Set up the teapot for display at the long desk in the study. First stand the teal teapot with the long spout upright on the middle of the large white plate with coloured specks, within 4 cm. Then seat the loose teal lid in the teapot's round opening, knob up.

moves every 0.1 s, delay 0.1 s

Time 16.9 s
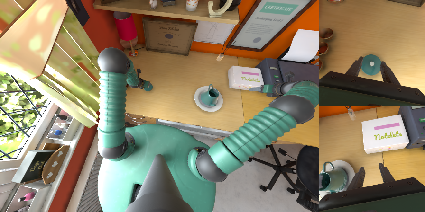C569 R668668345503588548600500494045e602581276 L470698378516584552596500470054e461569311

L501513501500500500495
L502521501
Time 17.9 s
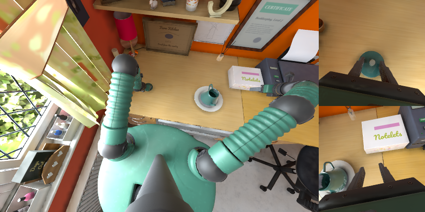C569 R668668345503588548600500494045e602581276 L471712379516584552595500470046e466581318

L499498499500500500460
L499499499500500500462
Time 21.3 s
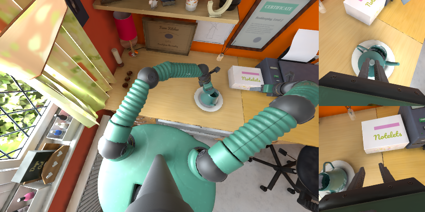C569 R667668345503588548600500494045e601581276 L592676352554584509517500402016e485597317

hold
L508500497
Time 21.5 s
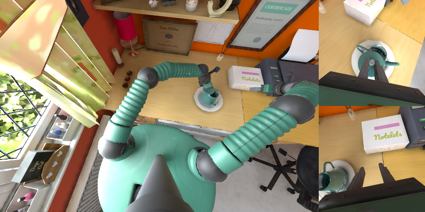C569 R668668345503588548600500494045e601581276 L592676352554584509517500401016e485597317

L518501495
L528504492
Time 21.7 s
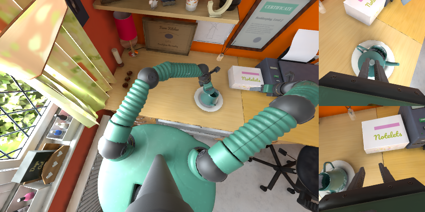C569 R668668345503588548600500494045e601581276 L595677351554584509517499401016e489600316

L532507492
L523512493
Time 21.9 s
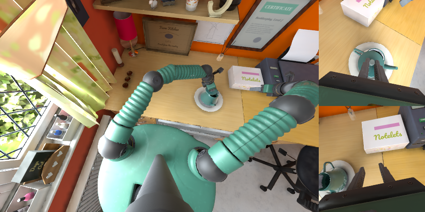C569 R668668345503588548600500494045e601581276 L601678350554584508517499401016e496605312

L509514496
L501512499501500499500
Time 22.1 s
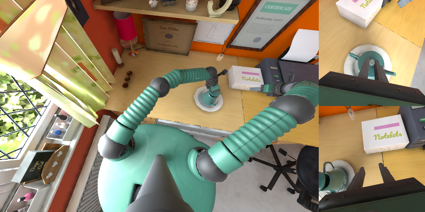C569 R667668345503588548600500494045e600581276 L605681349554584509517499401016e498608311

L498509499
L498504499
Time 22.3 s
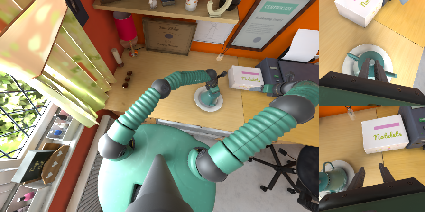C569 R667668345503588548600500494045e600581276 L606684349554584509517500401016e498610310

hold
hold
